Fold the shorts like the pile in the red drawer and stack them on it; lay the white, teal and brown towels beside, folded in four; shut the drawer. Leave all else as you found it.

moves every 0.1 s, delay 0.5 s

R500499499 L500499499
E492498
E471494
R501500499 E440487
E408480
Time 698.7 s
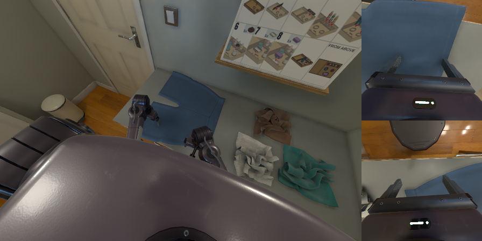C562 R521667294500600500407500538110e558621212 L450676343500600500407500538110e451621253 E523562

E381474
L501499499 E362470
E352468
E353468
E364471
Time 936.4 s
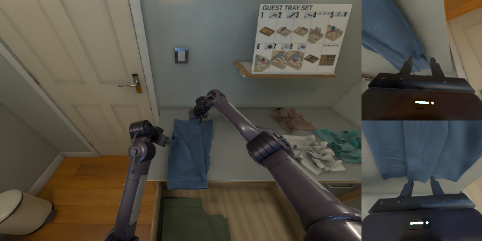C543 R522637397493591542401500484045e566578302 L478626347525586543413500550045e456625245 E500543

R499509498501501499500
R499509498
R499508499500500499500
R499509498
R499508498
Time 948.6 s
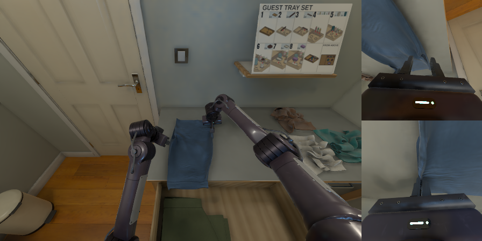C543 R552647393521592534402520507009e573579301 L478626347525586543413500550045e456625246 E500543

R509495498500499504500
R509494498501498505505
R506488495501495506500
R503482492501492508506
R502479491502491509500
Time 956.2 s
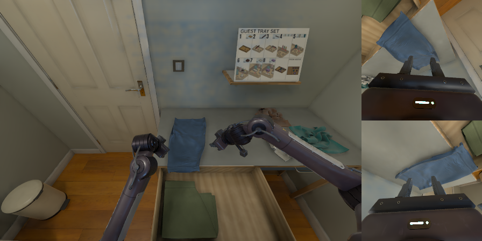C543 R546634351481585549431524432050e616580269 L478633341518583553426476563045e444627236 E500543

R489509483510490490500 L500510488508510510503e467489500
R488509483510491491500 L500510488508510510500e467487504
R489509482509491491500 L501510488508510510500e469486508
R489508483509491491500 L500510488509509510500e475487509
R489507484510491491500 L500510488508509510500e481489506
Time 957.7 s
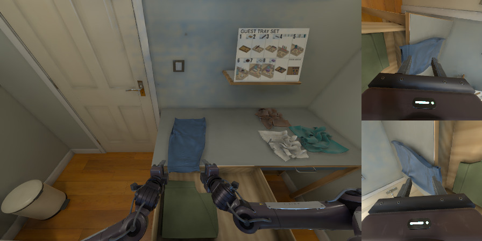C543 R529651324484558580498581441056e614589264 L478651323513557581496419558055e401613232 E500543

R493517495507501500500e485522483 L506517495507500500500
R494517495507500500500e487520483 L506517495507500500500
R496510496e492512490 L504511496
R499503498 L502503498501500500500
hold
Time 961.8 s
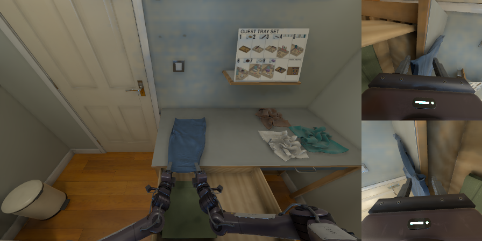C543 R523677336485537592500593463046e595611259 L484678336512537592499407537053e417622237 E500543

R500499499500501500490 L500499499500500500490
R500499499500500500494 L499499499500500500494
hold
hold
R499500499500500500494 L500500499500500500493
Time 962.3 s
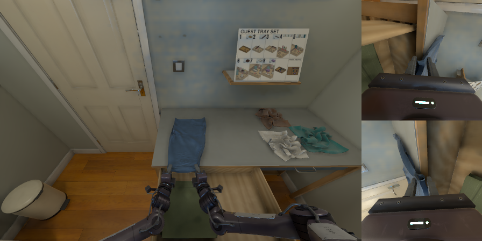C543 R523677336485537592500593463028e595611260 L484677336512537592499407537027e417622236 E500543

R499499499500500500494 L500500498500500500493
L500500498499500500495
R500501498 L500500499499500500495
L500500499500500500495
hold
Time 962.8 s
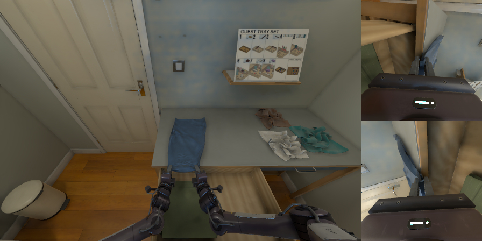C543 R523676336485537592500593463013e595611260 L484676336512537592499407537014e417622236 E500543

hold
hold
hold
hold
R499499496499499500500 L499499496499501500500
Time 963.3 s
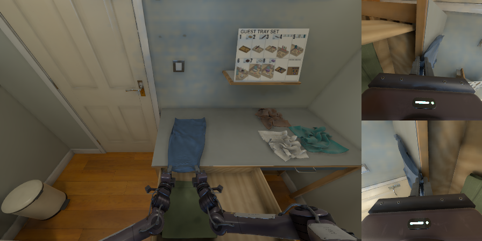C543 R523676336485536592500593463009e595611260 L485676336512536592499407537010e417622236 E500543

R499498493 L499497493499502500500
R499497492499499499500 L499497492499502500500
R499497491499499499500e504496502 L500496492499502500500
R499496488499499500500e505497501 L499496488
R499495484499499501500e506498497 L499495483499501500500
R499496481499499501500 L498495481499501500500
R499495481499499500500 L498495481499501499500
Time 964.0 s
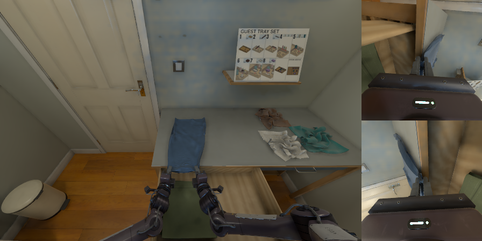C543 R522675334484537592500593463008e595610259 L484675334514537592500407537009e415621235 E500543

R498496482499499500500 L499496482499501499500e492495496
R498496482499499500500 L499496482499501500500
R499496482499499500500 L498496482499501500500
R499496482499499501500 L498496482498501499500
R499496481 L499495482
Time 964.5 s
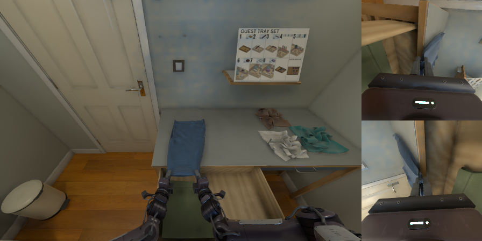C543 R522673327482539590501592460008e598609258 L484673326516539591500408540009e411619232 E500543

R499496481499499500500 L498496481499500500500
R499495482499499500500 L498496482499501500500
R499496482499499500500 L499496482
R499496482499499500500 L498496482499501500500
R499496482499499500500e504502486 L498496481499501499500
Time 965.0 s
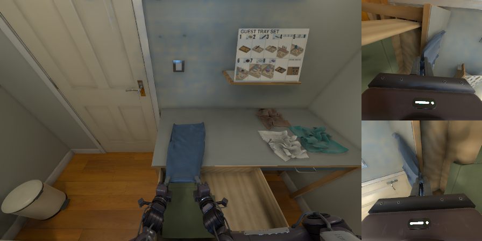C543 R521672317480541589500591458008e600609255 L483671317518542589500409542009e406617229 E500543

R499496481499500501500e504503480 L499496482499501499500
R499496481e503502480 L499496482
R499497482500500500500e502501480 L499496482
R500497482e502501480 L498497482
R500496482500499500500e503500480 L498497481499501500500
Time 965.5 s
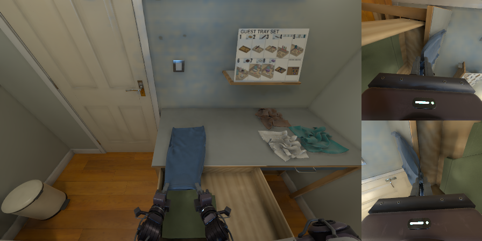C543 R521669307478543588501590456008e602609251 L483669307520543588500410544009e403614224 E500543

R499496482e503499480 L498497482
R499497482499500500500e502499480 L498497482
R499497482499500501500e501499481 L499496482
R500497482e502499484 L499496482499500499500
R499497481500499500500e501498484 L498497482
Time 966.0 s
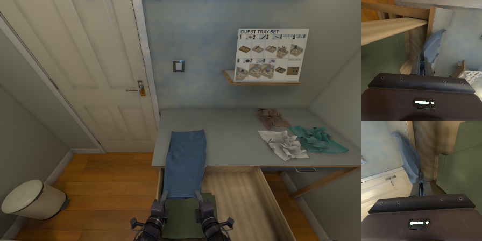C543 R520668297478544587501589455008e603610240 L482668297521544587500411545009e401612220 E500543

R499497482e501497483 L498497482500501500500
R500497482499500500500e501497485 L498496481500501500500
R500497482e501497485 L498497482
R500497482e501496483 L498497482
R499497482500499500500e501496485 L498497482499500500500
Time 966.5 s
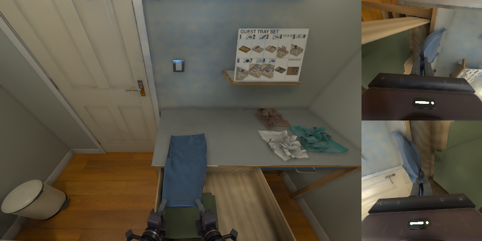C543 R520666288476545586501589454008e604610230 L482666288522545586500412547009e399609216 E500543

R499497483e501495486 L498497483
R500498489e501497491 L498498490
Re501499497 L499499496
hold
hold
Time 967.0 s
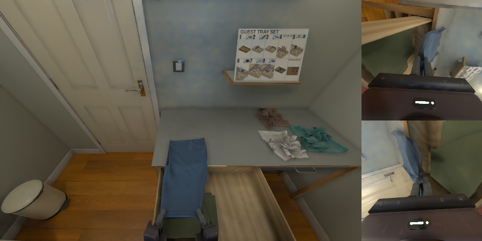C543 R519665278476546585501588453008e605608221 L481664278523546586500412547009e397607212 E500543

hold
hold
hold
R501490508 L500490508501501500500
R502479517502501501500 L500479517502501500500
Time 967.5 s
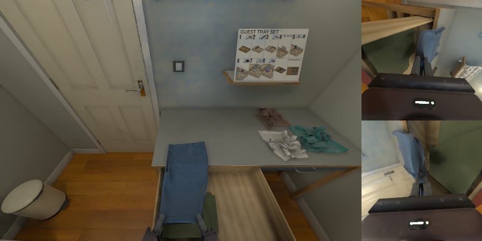C543 R519664275475546585501588453008e605607217 L481664274523546586500412548009e397605211 E500543

R502476521 L499476520503500499500
R501476520502500500500 L499476520503500499500
R501475520503500500500 L499475520503500500500
R502476520503500500500 L499475520503500500500
R502479520503500500500 L499478520503499500500
R501481521503500500500 L499481520503499500500
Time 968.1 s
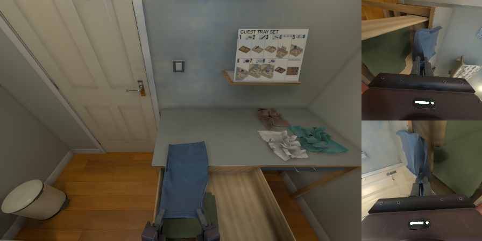C543 R519658279475544586500589454008e606606218 L481658279524545586500411546009e395605212 E500543

R500482522503500500500 L498482521503499500500
R500482522503500500500 L498482520503499500500e498502512
R500482521502500500500 L498482520503500500500e498502512
R500482521502500500500 L498482521502500500500e499502510
R500484522 L498484521501499500500e500502510
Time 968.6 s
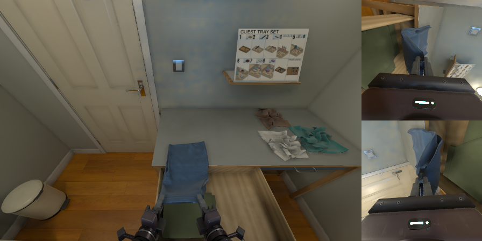C543 R519646290474541588500591458008e608605221 L481646290524540588500409542009e394605215 E500543

R501485523500499500500 L498485521
R500487523 L498486522500499500500
R501487523 L499486522499500500500
R501486522499500500500 L498486522499500500500
R500486522e502499518 L498486522499499500500
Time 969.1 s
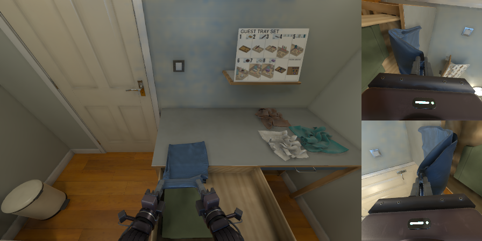C543 R518636302474537589500592462008e609606226 L480636301523537590499408538009e393606220 E500543

R500486523499500500500 L498485522
R500487523498500500500 L499486522499500500500
R500491525495500500500 L499491524495500499500
R499495526492499500500 L499495525491500499500
R500497526490499500500 L499497525490500500500
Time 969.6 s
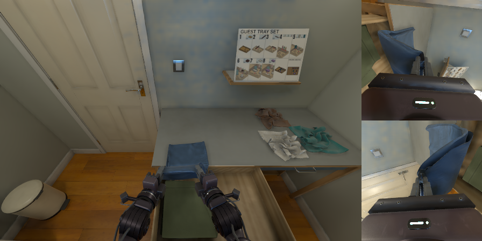C543 R518630314473539588501592460008e609605233 L480630313522538590499408540009e394607226 E500543

R500498524490500500500 L499497523491500500500
R500497521491500499500 L500497521491500500500e504503506
R500497519492500499500e484516502 L500496519492500500500e522518492
R500497520492500500500e465533495 L499497519492499500500e544533482
R501498521491500500500e445543497 L498498520491499500500e562538486
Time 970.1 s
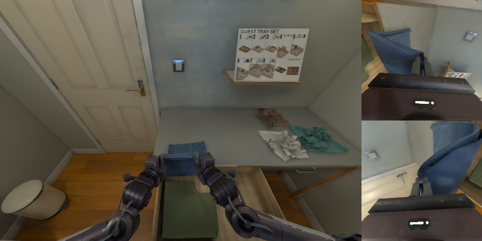C543 R517625328472547584502587451008e611603243 L480625326522547586498413548009e395608235 E500543

R502499523490500499500 L498498522490499499500e572534499
R502499525490500499500 L497498524490500499500e581526511
R501499526489500499500 L497498526490500500500e584515519
R501505525489500498500e434507533 L498505525489499501500
R501512525490499498500e456497531 L498513523489499501500
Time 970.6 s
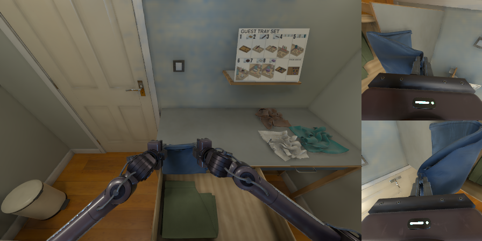C543 R517624341472561575502578437008e604609246 L480624339521561577497422562008e404615236 E500543

R500516524490499498500 L498516523490499500500
R500517524490500497500 L499516524491499500500
R500517525491500497500 L498516524491499501500
R500516526491500498500 L498516524490499501500
R500516525490500498500 L498516524490499501500
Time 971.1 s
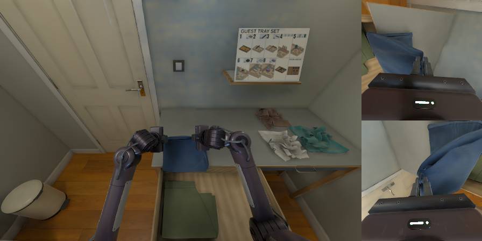C543 R517626354472575560503564423008e567622256 L479626352521575563496436577008e443626241 E500543

R501516525491500497500 L499516524491499501500
R500517521493500497500 L498517520492499501500
R500519515494500498500 L498519514494499501500
R501519512495500498500 L498520511495499501500
R501519512495501498500 L499520511495499501500
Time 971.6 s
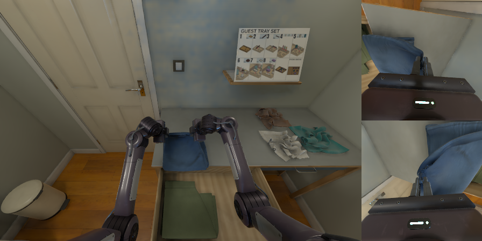C543 R516637368474586544505547412008e558616272 L478636365520586547495453588008e454622257 E500543

R500520512495501498500 L500520512495499501500
R499521512495500499500 L499521512495499500500
R499521512495500499500 L498521511495500500500
R500519511496500498500 L499520510495500501500
R501512506498500499500 L499512507496499501500
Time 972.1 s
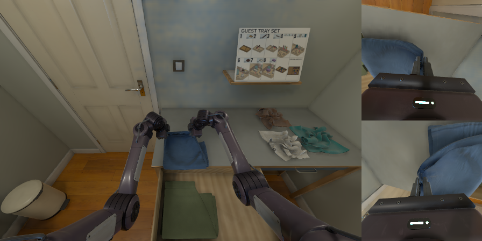C543 R515648378478592531507534406008e558606284 L477648375517592535494466594008e453616269 E500543

R501503500499500500500 L499503501
L500499498
hold
R500499498
L500499499
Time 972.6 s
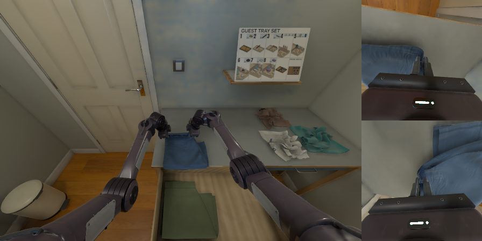C543 R515660385480595522507524403008e555596292 L477660382516595525493475597008e451610279 E500543

hold
L500499499
R500502499499500499500 L500503499
R499507500 L499508500499500500500
R499509501498500500500 L498510501497500500500
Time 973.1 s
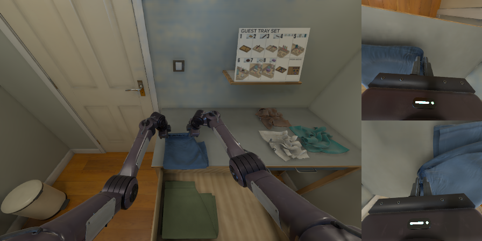C543 R515661385480596522507524403008e555595294 L477660382515596525493476597008e450608281 E500543

R499509501498500500500 L498510501
R499508501498500499500 L499510501498500499500
R499508499 L499509501498500499500
R500507500499500500500e487481508 L500508501498500500500
R500507499498500500500e486480508 L499508500498500500500
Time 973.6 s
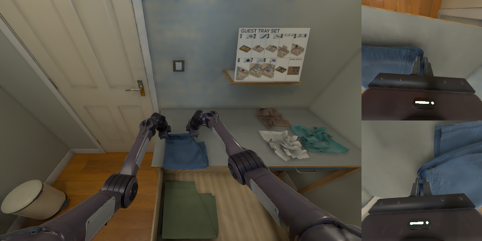C543 R515663386481596520508522403008e553593295 L477663383515596524493477597008e450608282 E500543

R500503496e490486506 L499505499
R500500495
hold
hold
hold
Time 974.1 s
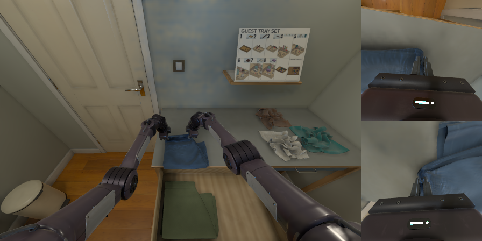C543 R514669388481597517508518402008e548585299 L476669384516597519493482598008e450604286 E500543

hold
hold
hold
L500498497
hold
hold
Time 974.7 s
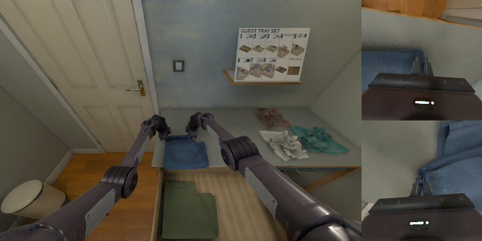C543 R514670388482597516508517402008e546581300 L476670384516597519492482598008e450603287 E500543

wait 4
R501497493500500500520e502506498 L500499499500499501520
R501496492501500500524e505511496 L500499500500499501524
R502496498503500500500e505510496 L501497503502500500500
R501495504505500501523e503506497 L500496506505500500529
R500495506506500501500 L499496508507500501500
R501493507507500501506 L499494508507500501511
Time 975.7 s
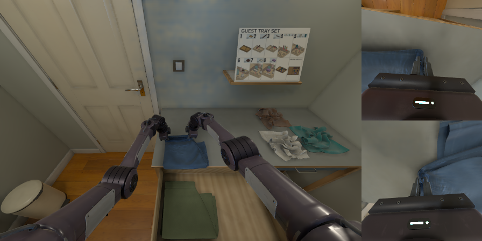C543 R514670388482597516508517402008e546581300 L476670384516597519492482598008e450603286 E500543

R503487501506500501500 L498488503506500500500
R506481495505500500506 L497482497505501500506
R507479493505501500500 L497479494505501501500
R507478493505501501506 L496479494504500500506
R507479494504500501500 L496480495504501500500
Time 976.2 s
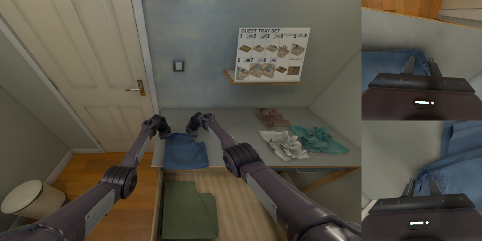C543 R514669390481596522508524403037e549588298 L476669387515596525492476597037e449603286 E500543

R507481493505501500500 L497481493505501500500
R507487480508501500500e521522478 L499488480508500501500
R508494465511501500505 L501494466511500501505
R509497458512501500500 L503496459512500501500
R508497458512500500500 L503496459512500501500
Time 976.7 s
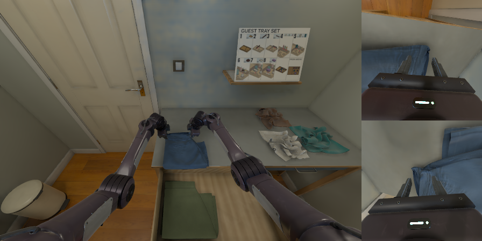C543 R517660390480593532507534406055e557599291 L474660387514593534493467594055e447609281 E500543

R507498460512500500500 L502498460512500501500
R507498461512501500504 L503498461512500501504e459504461
R507497460513501500500 L503498461512500501500e454496467
R507496459513500500500 L503497460513500502500e450489476
R507497459512500500500 L504497459513501502500e451483485
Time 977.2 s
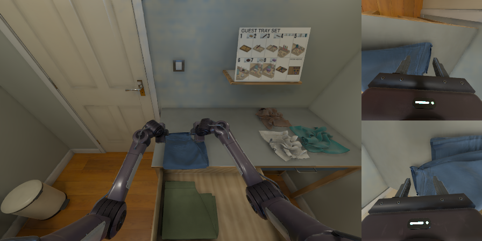C543 R521654377481586548505549413060e571613274 L474654375513586549494451587060e441620263 E500543

R508497460512501501504e535481472 L503497460512500501505
R508496460513501501500e528481474 L502497461512500500500
R508496463512501500500 L502497463511500501500
R506498477508501499500 L500498476507499501500
L499499492
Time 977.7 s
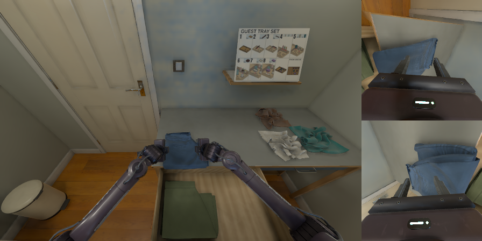C543 R526652355482572567504568427064e596613251 L476652353511572569496431573064e416621243 E500543

hold
R500499502
hold
hold
R499510491504501501500 L503510491504500500500
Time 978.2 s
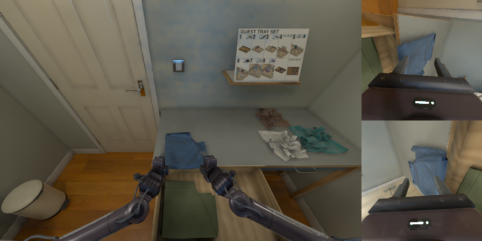C543 R529651336482557580503582442068e610605240 L477651334510557582498418557069e401614240 E500543

R499521484508501501500 L506521483508500500500
R500525480510501500500 L506523480510500501500
R500524480510502500500 L506523481511500501500
R499524480510502500500 L506524482510500501500
R499523482509502500500 L506523483509500500500
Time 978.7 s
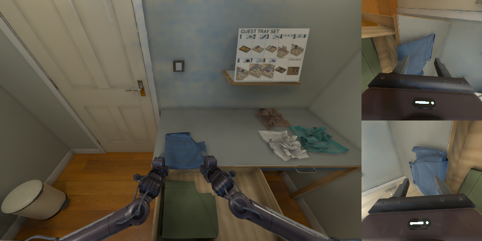C543 R530651336482557580503582443068e610605239 L477651334510557582498418557069e402614239 E500543

R500518490506501500500 L504518490506500500500
R500513499 L501514498
R500511503 L500511503
R500510503 L500509504
R500505507 L500505507
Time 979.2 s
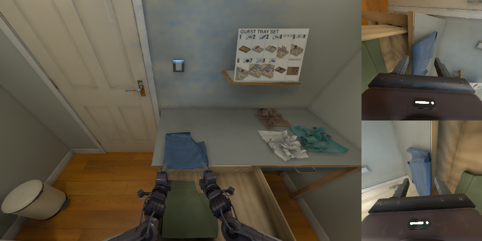C543 R529664326484542589501591458068e604610232 L481664325509542590499409542069e407618233 E500543

R500500511 L500501511
R500499513 L500499513
R500500513 L500498513
R500499513 L499499513
R499498513 L499499512
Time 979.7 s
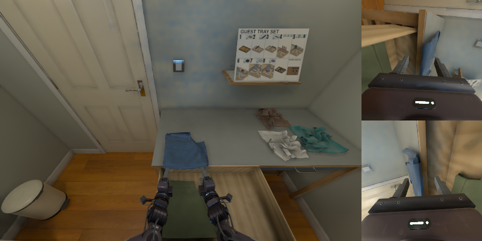C543 R530672325485537592500593463068e599613231 L482672324509537592499407537069e412620232 E500543

R500498513 L500499512
R500499512 L500498512
R500499507 L500499507
hold
hold
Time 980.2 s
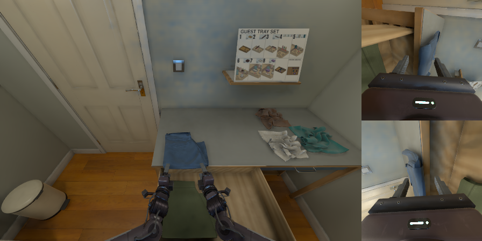C543 R530672332485537592500593463068e598614234 L482672331509537592499407537069e413620236 E500543

hold
R499498499500500499487 L499498500500500500486
R499497500500500499474 L499497500500500500473
R500497500 L500497500
R500497500 L500497500500501500500
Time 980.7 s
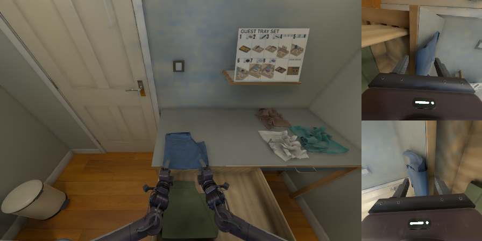C543 R530672337485537592500593462068e597615236 L482672336509537592499407537069e414620238 E500543

hold
hold
hold
R500498500
R500496500 L500496500
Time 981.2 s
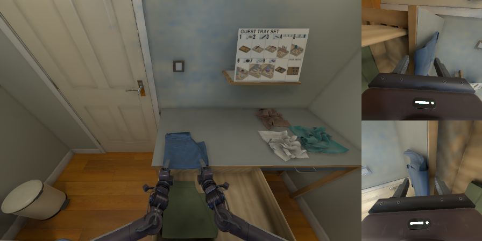C543 R530671337485537592501593462063e597615236 L482671336509537592499407537060e413620238 E500543

R500494501 L500493501
R500493501 L499492502
R500493502 L499493502
R500495505 L500495504
R500497507 L500498507
R500498508 L500499508
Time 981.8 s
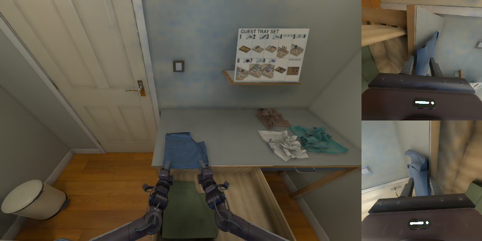C543 R529670338485537592501593462042e598615237 L482670336510537592499407538042e413620238 E500543

R500499507500500500490 L500499507500500500490
R500500503 L500500503
R500501500500500500479 L500501500500500500479
R499502499 L500502499
R499502499500500500481 L499502499500500500469
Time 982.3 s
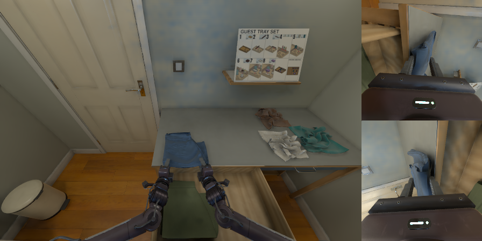C543 R530668340485537592501593462042e598614238 L481668339510537592499407537042e412620239 E500543

R500501499 L499501499
R500501499500500500494 L499501499500500500492
R500501499500500500494 L500502499500500500494
R500501498501500500495 L500502499501500500495
R500501499501500500495 Le500500504
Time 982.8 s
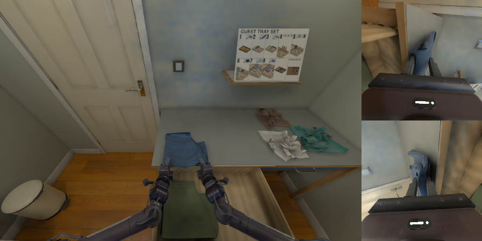C543 R529668342485537592501593462021e597615239 L482668341510537592499407538029e413620240 E500543

R500500499500500500495
hold
hold
hold
hold
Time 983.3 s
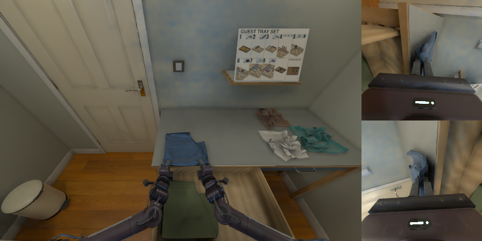C543 R530669342485537592501593463011e597615239 L482670341510537592499407537008e413620240 E500543

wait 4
L499500500
hold
L500499500
hold
R499499498 L500499498
R500500493499501500500 L500499493498500500500
R500500487497501500500e504497498 L500500487497500500500
R500500484497500500500 L500499485497500500500
R500500485497500499500 L501499484497500500500
R500500484497500500500 L501500484497500500500
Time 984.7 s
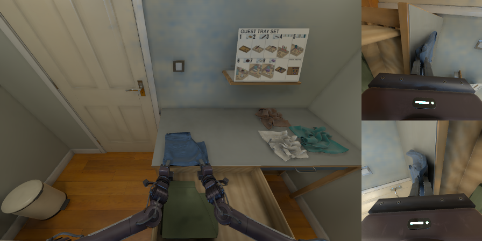C543 R530670342485537592501593463010e597615239 L481670341510537592499407537008e413620241 E500543

R500500485497501500500 L501500485497500500500
R500502485497501500500 L501502486497500499500
R500504486497500500500 L500504486496501499500
R501505487496500500500 L500505487496501500500
R501505487496500500500 L501505487497500500500
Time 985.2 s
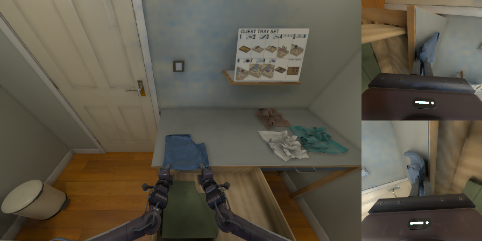C543 R530670335486542590501591458010e599614237 L482670334510542590499409542008e411619238 E500543

R501505487497500500500 L501505487497500500500
R500505487497500500500 L501505487496501500500
R500505486496500501500 L501506487496501500500
R501505486496500501500 L500506487496501499500
R501505487496499500500 L500505487496501499500
